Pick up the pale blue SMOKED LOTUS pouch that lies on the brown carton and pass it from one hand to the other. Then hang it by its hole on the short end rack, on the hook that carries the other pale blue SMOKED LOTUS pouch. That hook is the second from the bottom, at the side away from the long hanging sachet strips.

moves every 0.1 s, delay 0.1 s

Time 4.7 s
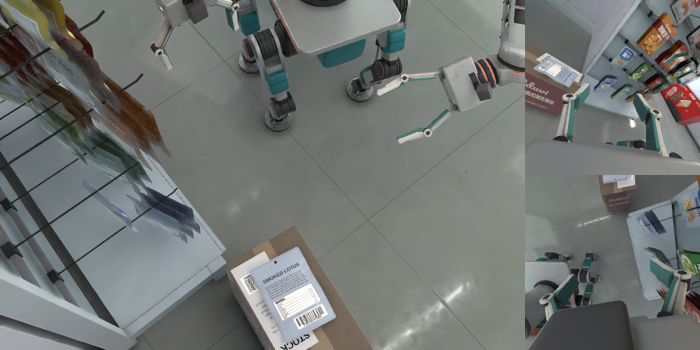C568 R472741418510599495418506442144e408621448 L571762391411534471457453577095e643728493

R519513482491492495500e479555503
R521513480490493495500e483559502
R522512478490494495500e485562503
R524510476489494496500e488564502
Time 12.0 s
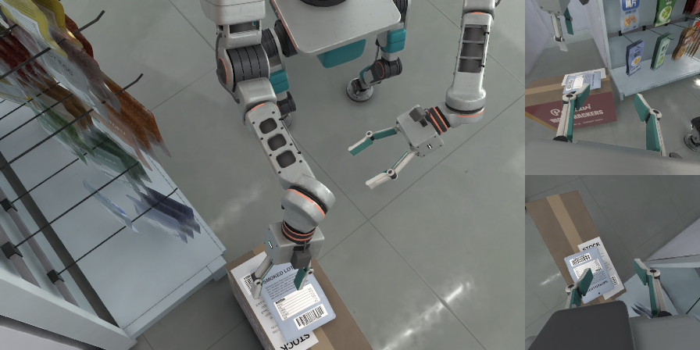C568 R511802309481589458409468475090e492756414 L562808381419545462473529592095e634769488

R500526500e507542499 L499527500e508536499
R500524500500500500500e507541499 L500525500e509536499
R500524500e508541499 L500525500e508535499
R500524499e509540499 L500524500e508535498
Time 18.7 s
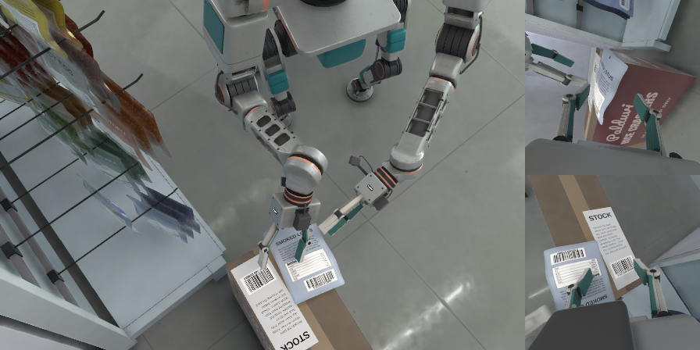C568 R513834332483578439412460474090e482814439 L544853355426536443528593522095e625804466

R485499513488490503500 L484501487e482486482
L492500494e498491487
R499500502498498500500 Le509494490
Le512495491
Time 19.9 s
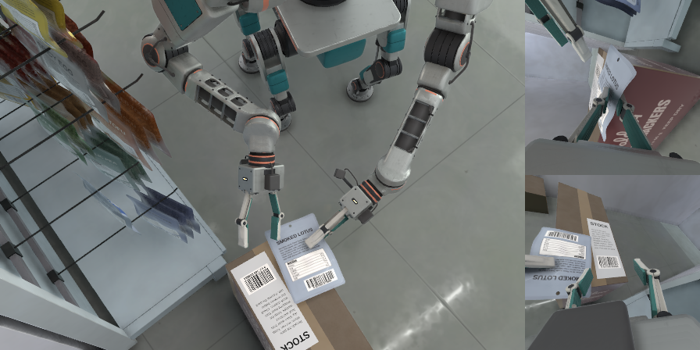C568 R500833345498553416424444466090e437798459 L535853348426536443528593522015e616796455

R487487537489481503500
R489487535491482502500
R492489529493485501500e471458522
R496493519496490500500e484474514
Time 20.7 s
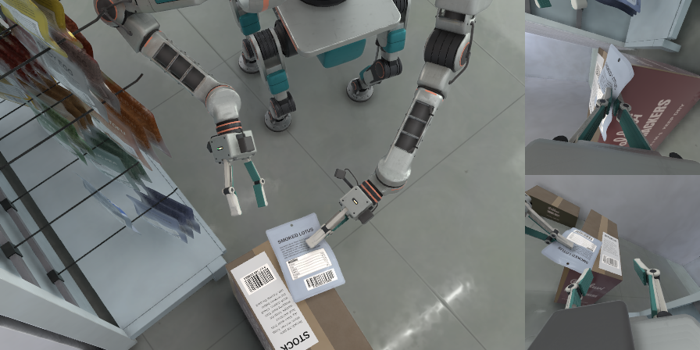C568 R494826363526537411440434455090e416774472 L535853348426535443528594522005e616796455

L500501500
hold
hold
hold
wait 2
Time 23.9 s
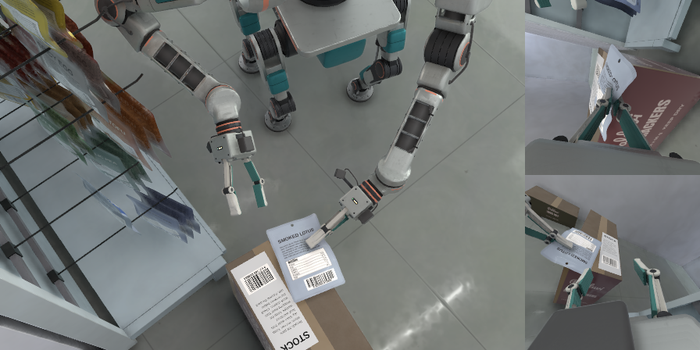C568 R494826363525536410440433456090e416774473 L535853348426535443528594522004e616796455

L501500499500500500500
hold
L502503501
hold
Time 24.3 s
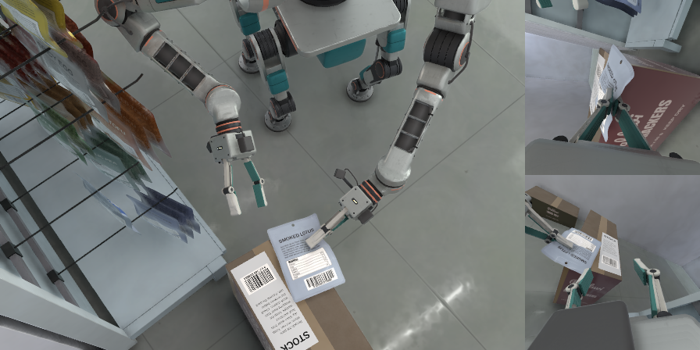C568 R494826363525536410440433456090e416774473 L535853348426535443528594522001e616796455

L501504501
hold
hold
hold
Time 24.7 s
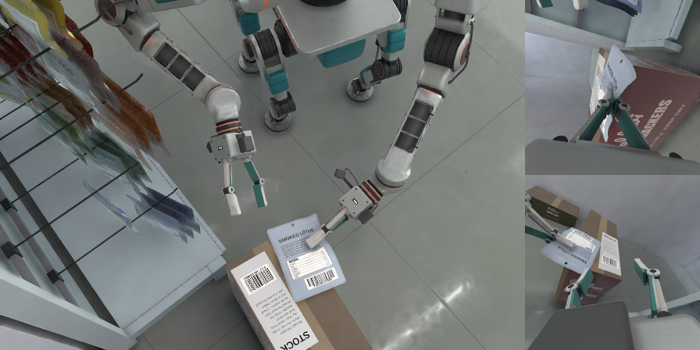C568 R494826363525536410440433456090e416774473 L535853348426535442528594521001e616796455

R498495509499495499500 L501495501
R496491518497491499500 L501486501
R494487527496487498500e491469531 L501474501502501500500e532497493
R495486528496486497500e498474540 L499466502504502502500e535491488
R495488524497487497500e506483542 L499469503506503504500e530489486
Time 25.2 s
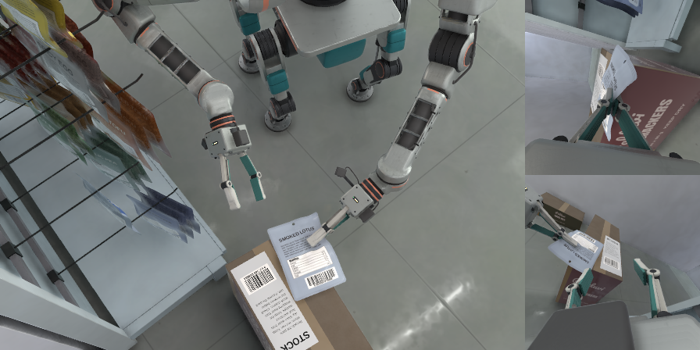C568 R493824366531535411442433454090e414768478 L535850348426536443528593522001e621796455

R496491519498490497500e516496545 L499476504508503505500e519490489
R497491514498492498500e536516556 L499482504510504506500e511492491
R497493513499493498500e560534567 L498483503510504506500e507492491
R496493517500491497500e569537565 L499480504513505507500
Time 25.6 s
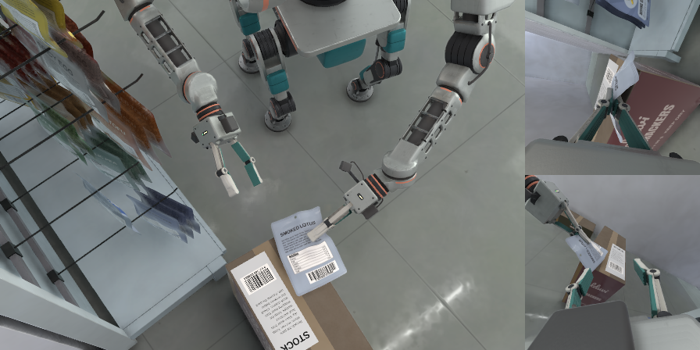C568 R491820375546530416447433447090e418765493 L535840349423537448525592529001e629793451

R496491523500489496500e559525551 L498477506516506508500
R496486525499487493500 L497473508520507509500
R496483526499486492500 L496473511521508509500
R496483524500486491500 L496473512522508509500
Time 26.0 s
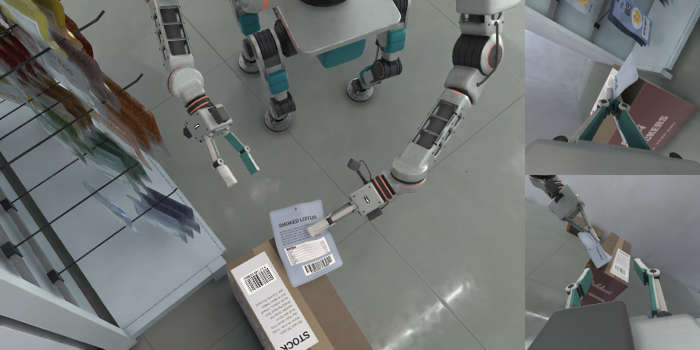C568 R489818380554529421450435443090e437774512 L534834350418538458519589541001e632789447

R496484523500487491500 L495474513522508508500
R496484522500487490500 L495474515523508507500
R495484521500488490500 L494475517523508506500
R495484520500488489500 L494475519523508505500
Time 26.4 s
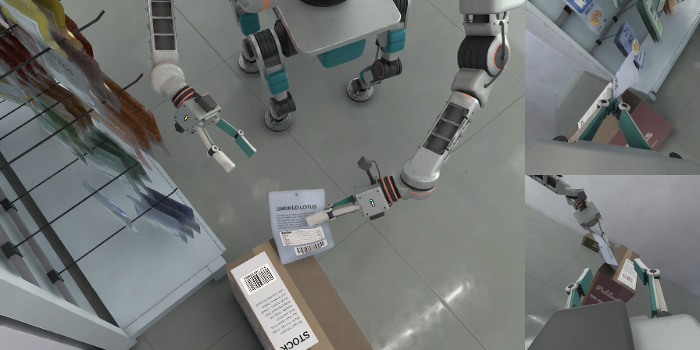C568 R487811390569522431454440434090e438771515 L533824355410537477515576563001e632783442

R495484519500489489500 L493475521523508504500
R495484517501489488500 L492473522523508504500e496481486
R494484516501490488500 L491473524523508503500e496481486
R494484515501490488500 L491472526524508502500
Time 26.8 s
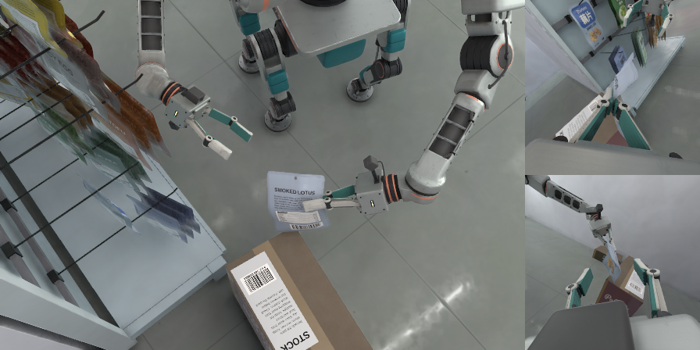C568 R486806396580513441456446428090e435769514 L530816361407536495518557580001e632778437

R493484515500490488500 L490471529524509501500
R493484514500491487500 L489469531524509500500
R493484513501491487500 L487468534523509499500
R493484511501492487500 L486466536523509498500e492491494
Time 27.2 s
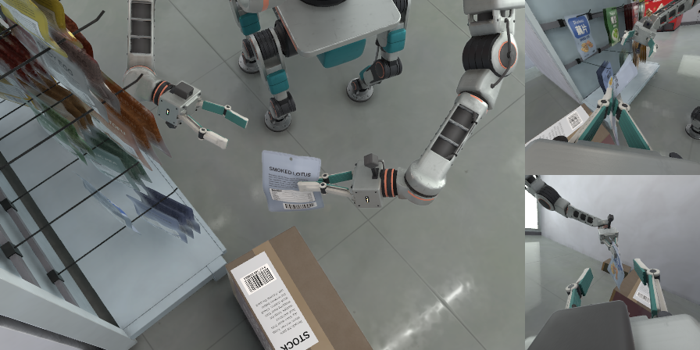C568 R484801401587503450457452423090e432768511 L527807369406533511524537590001e631772434

R493483510501492487500 L486465538523509498500
R494486508500494488500 L487467534520509498500
R495488506500495490500 L489473529516507497500e491497498
R497493504500497493500 L492482519510505498500e492500499
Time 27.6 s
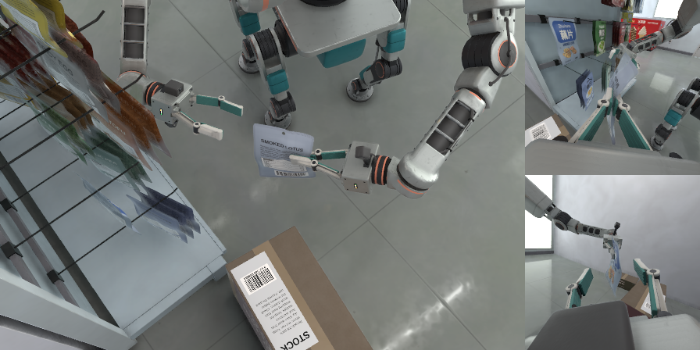C568 R481795405590489459458461418090e429768508 L522794383409529530534509594001e629769432

hold
hold
hold
hold
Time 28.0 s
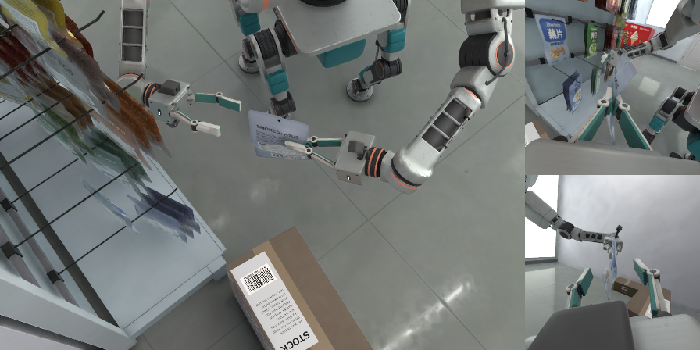C568 R480793406591483461458463417090e429769507 L520790388411528537538500592001e628769432

hold
hold
hold
hold
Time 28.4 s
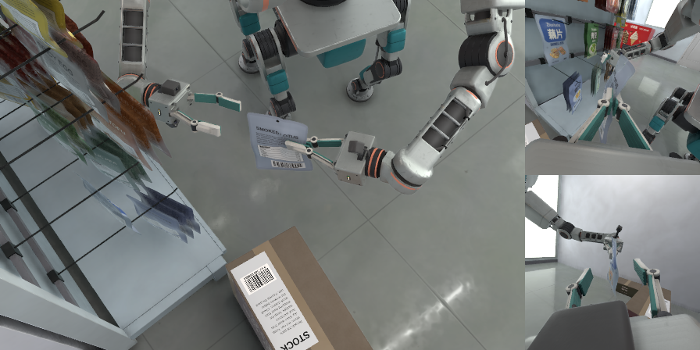C568 R480793406591483461458463417090e429769507 L520790387411528537538500592001e627769432

hold
hold
hold
hold
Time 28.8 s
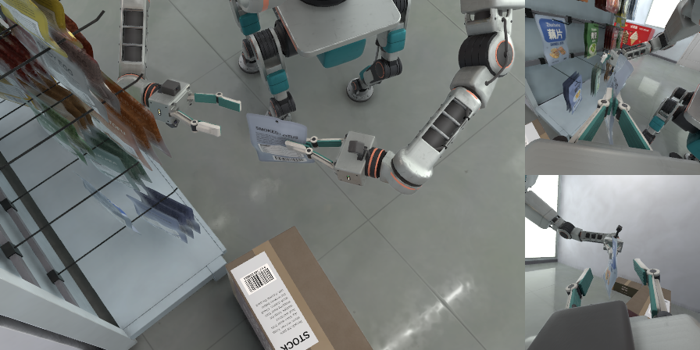C568 R480793406591483461458463417090e429769507 L520790387411528537538500592001e627769432

hold
hold
hold
hold
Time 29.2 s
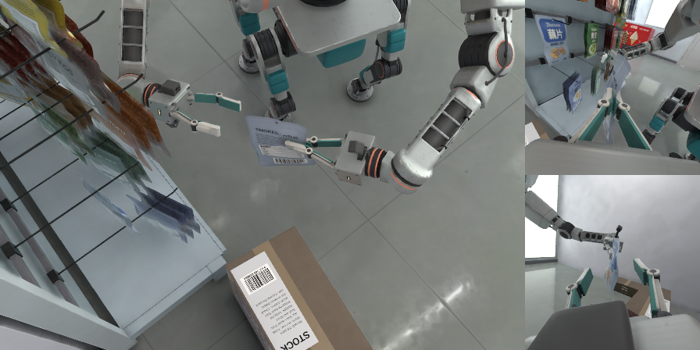C568 R480793406591483461458463417090e429769507 L520790387411528537538500592001e627769432

hold
hold
hold
hold
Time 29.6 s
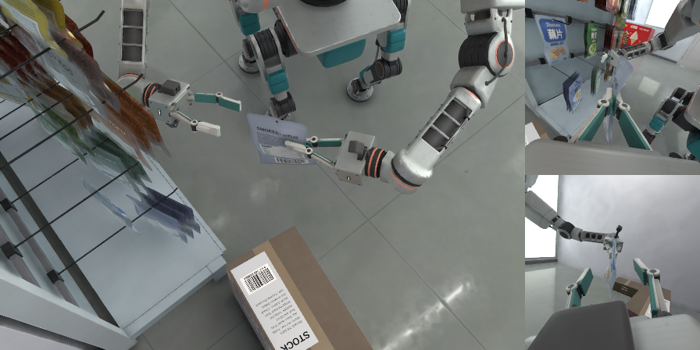C568 R480793406591483461458463417090e429769507 L520790387411528537538500592001e627769432

hold
hold
hold
hold
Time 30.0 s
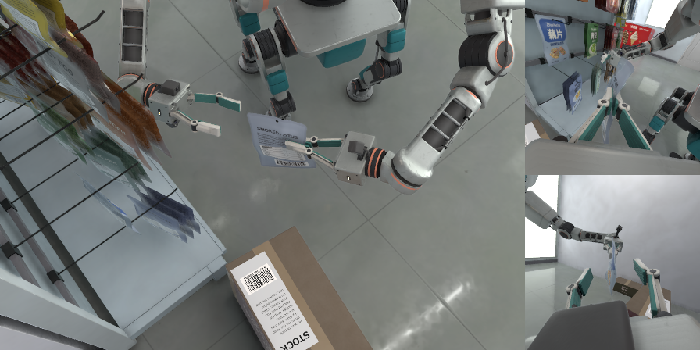C568 R480793406591483461458463417090e429769507 L520790387411528537538500592001e627769432

hold
hold
hold
hold
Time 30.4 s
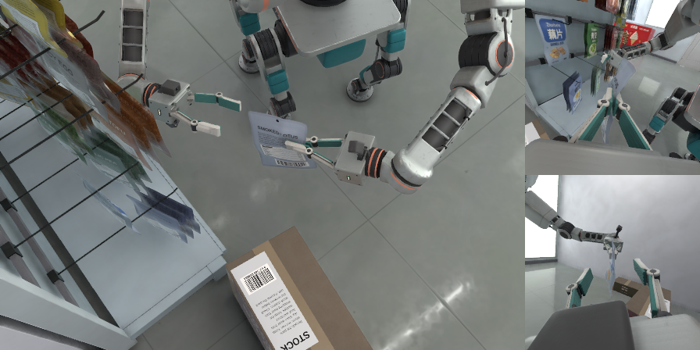C568 R480793406591483461458463417090e429769507 L520790387411528537538500592001e627769432

hold
hold
hold
R513497494505497495490
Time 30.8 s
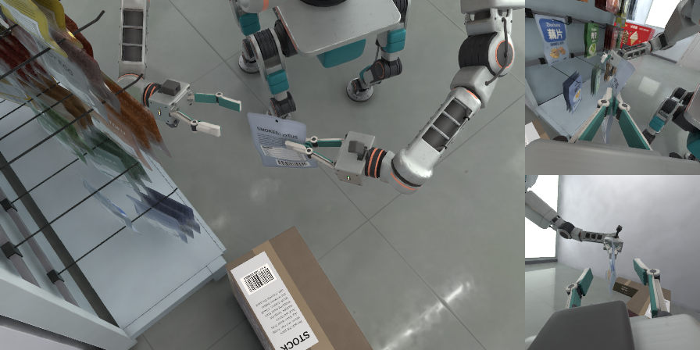C568 R480793406591483461458463417090e429769507 L520790387411528537538500592001e627769432

R526493487509495490500
R538490482512494486500
R541489481511495487500e505522484
R542488481508497491500
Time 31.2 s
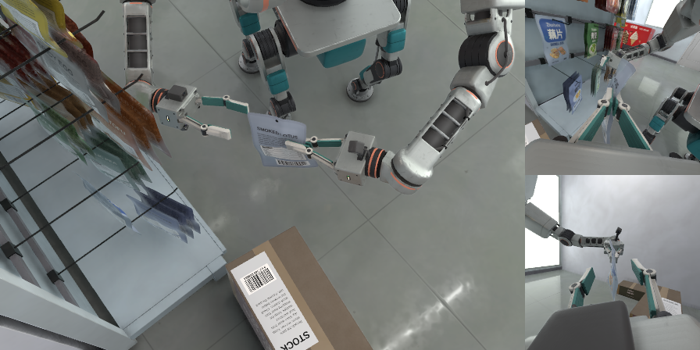C568 R487792403591478464459474413080e428772504 L520790387411528537538500592001e627769432

R542488482504498496480
R537489485
R529491489
R517495493
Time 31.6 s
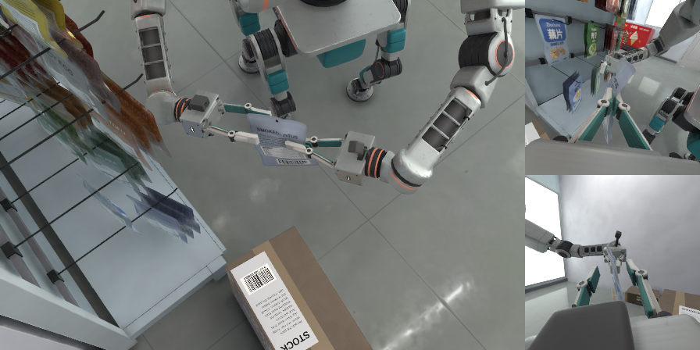C568 R501788397590473465460483410060e430778499 L520790387411528537538500592001e627769432

hold
hold
R500500500500501500472
hold
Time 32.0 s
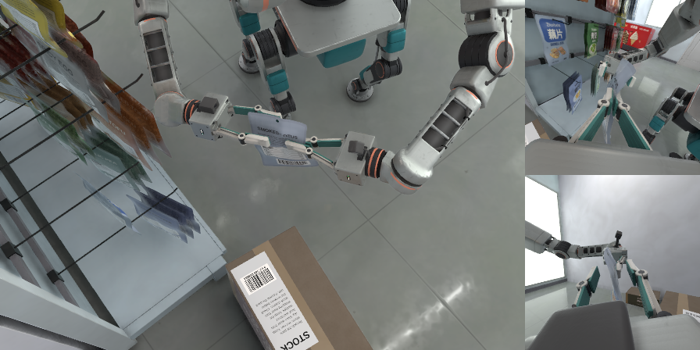C568 R505786395590473465460483410060e431780497 L520790387411528537538500592001e627769432

hold
hold
hold
hold
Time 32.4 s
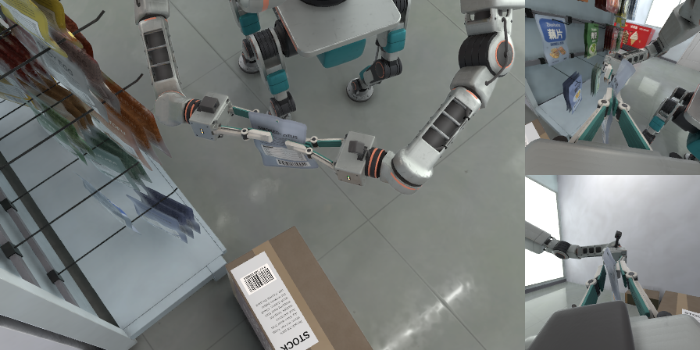C568 R505786395590473464459483410032e431780498 L520790387411528537538500592001e627769432

R500500500500500500481
hold
hold
hold
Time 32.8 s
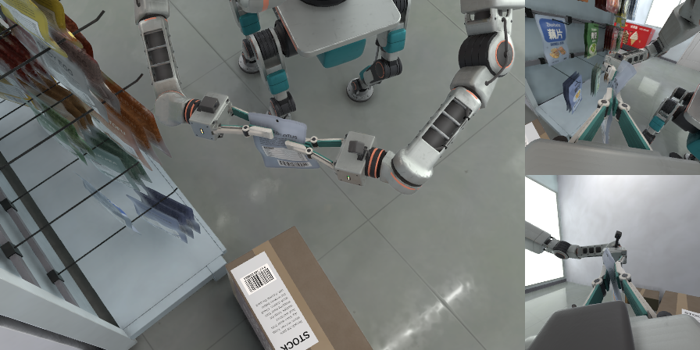C568 R505786395590473464459483410013e431780498 L520790387411528537538500592001e627769432

R500500500500500500494
hold
hold
hold
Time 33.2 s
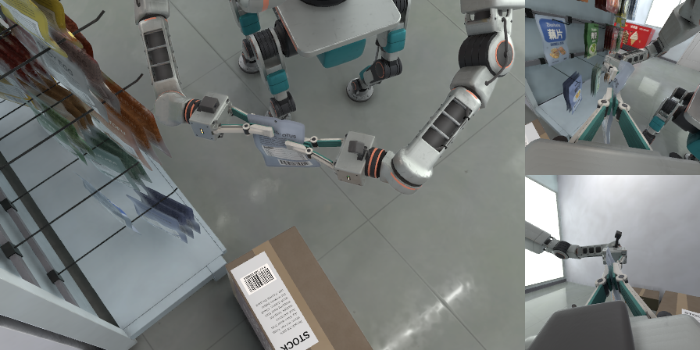C568 R505786395590473464459483410002e431780498 L520790387411528537538500592001e627769432

hold
L500500500500500500529
hold
hold
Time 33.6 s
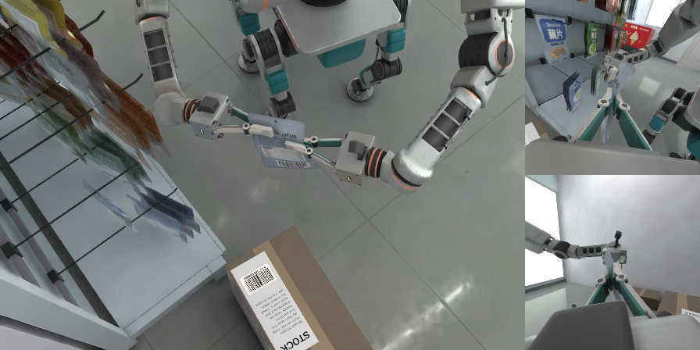C568 R505786395590473464459483410002e431780498 L520790387411528537538500592001e627769432

hold
hold
hold
L501500500500500500525
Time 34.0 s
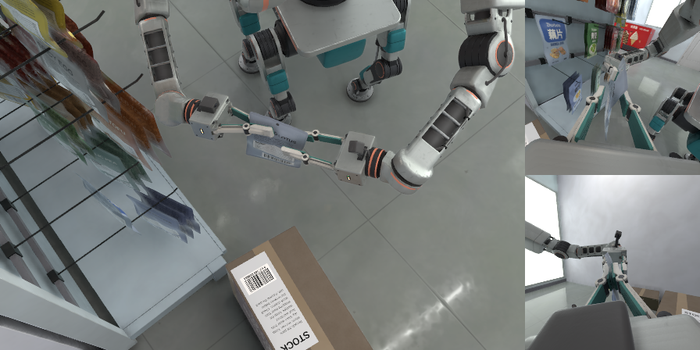C568 R505786395590473464459483410002e431780498 L520790387411528537538500592035e627769432

L504499498
L509497496500500500540
L521493491500500500530
R498500499500501500500 L532489486e514496498
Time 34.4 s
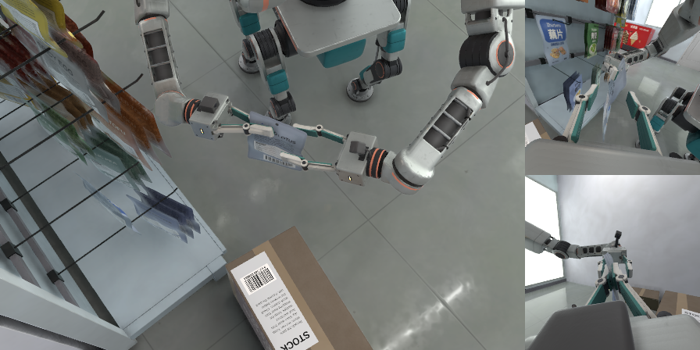C568 R505786395590473464459483410002e431780498 L521790387411528537538500592073e628769432

R488504496502507499500 L541487483e516496498
R476508493504514498500 L538484486500500501500e519494498
R463511490506519497500 L519475501500499504500e522500502
R454511488506521497500 L495463518499499508500e521508507
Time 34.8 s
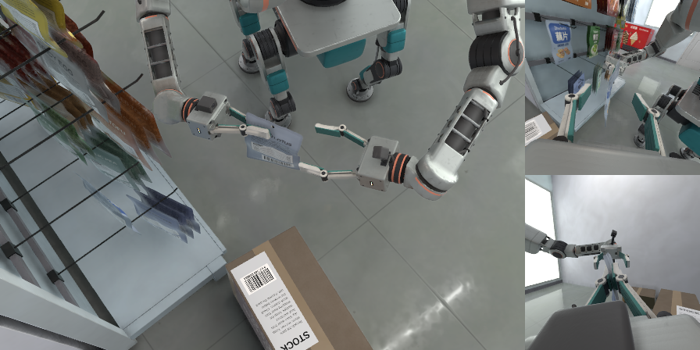C568 R502787394587474458454485413002e433780501 L533786382411528537538500592090e633767431

R447510486506521497500 L475458532499498510500e514517511
R442508485506521497500 L466459537499498511500e506520513
R440506484506521497500 L462462539499498511500e499520512
R439503484505521497500 L460464539499498511500
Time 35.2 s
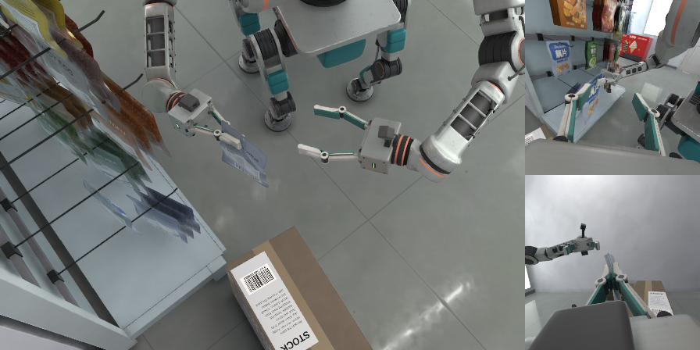C568 R488791390575475439436492424002e440779510 L530775388409521535536504593090e639771434

R439500483505520497500 L459466539499498510500
R438497483505520497500 L458467538499497510500
R438492484505520497500e509500507 L457468538498497510500
R441489485505519497500e509500507 L457469539498497510500
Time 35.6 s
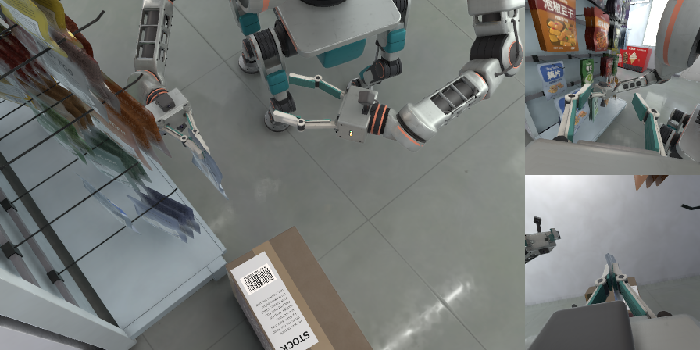C568 R467792384558477422420498440002e444779514 L516763401406511532533510594090e636777438

R451487488504517498500 L457469539498497509500
R464488491504513498500 L459468538499497509500
R479492495502509499500 L464471532499498508500e477507504
R491496497501504499500 L472477526499498507500e482505503
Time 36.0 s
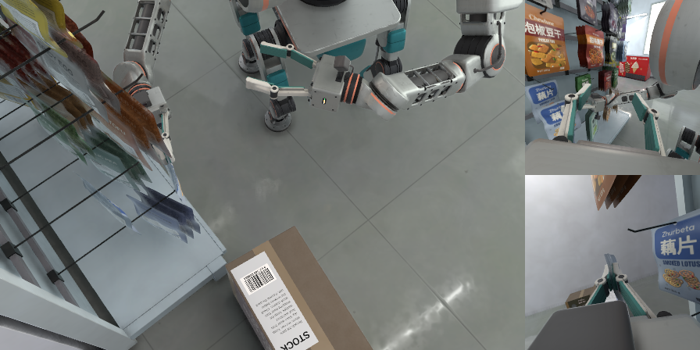C568 R447788379539481410409504460002e445778516 L499751416404500528528516595090e628782441

L483486515
L492493508
L498498502
hold
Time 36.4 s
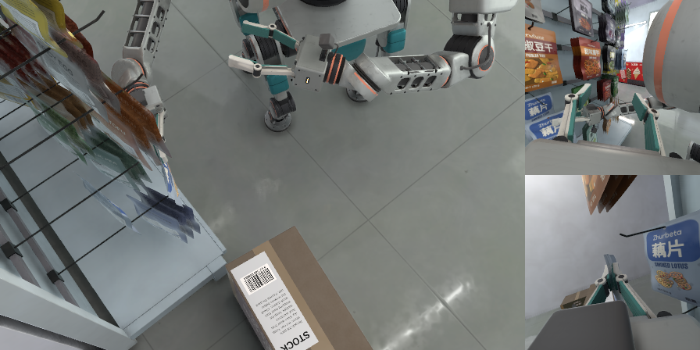C568 R445787378536482408407505463002e446778516 L492745422404495526525519595090e623783441

hold
hold
hold
hold
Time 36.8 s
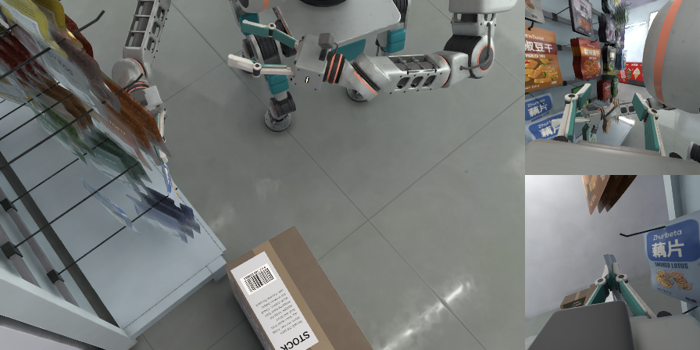C568 R445787378536482408407505463002e446778516 L492744422404495526525519595090e623783441

hold
hold
hold
hold
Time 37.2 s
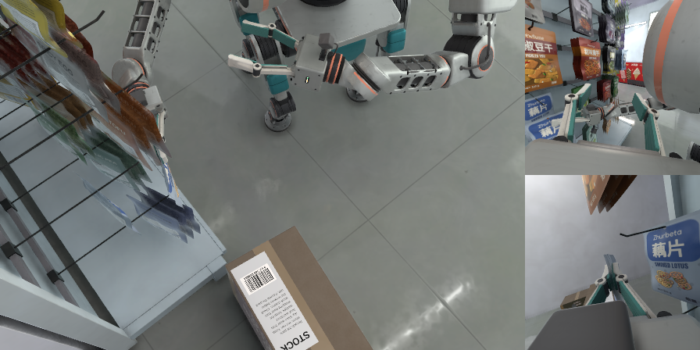C568 R445787378536481408407505463002e446778516 L492744422404495526525519595090e623783441

hold
hold
hold
hold
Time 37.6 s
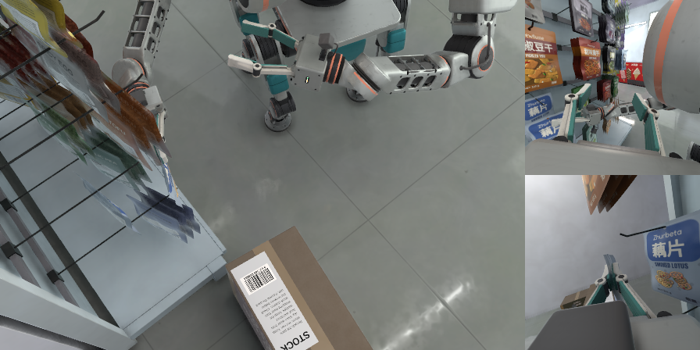C568 R445787378536482408407505463002e446778516 L492744422404495526525519595090e623783441

hold
hold
hold
hold
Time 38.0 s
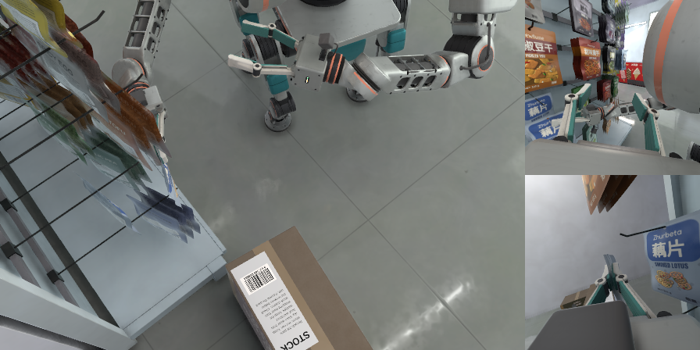C568 R445787378536482408407505463002e446778516 L492744422404495526525519595090e623783441

hold
hold
hold
hold
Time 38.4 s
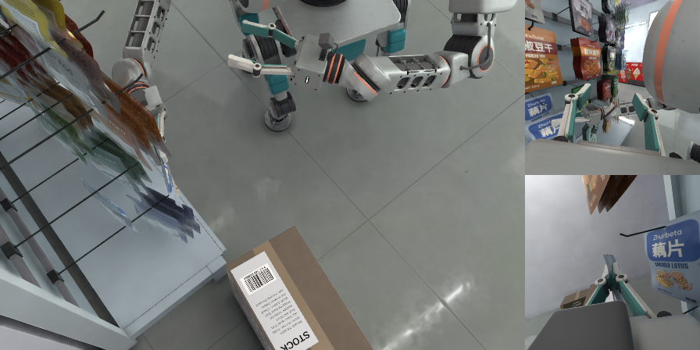C568 R445787378536482408407505463002e446778516 L492744422404495526525519595090e623783441

hold
hold
hold
hold
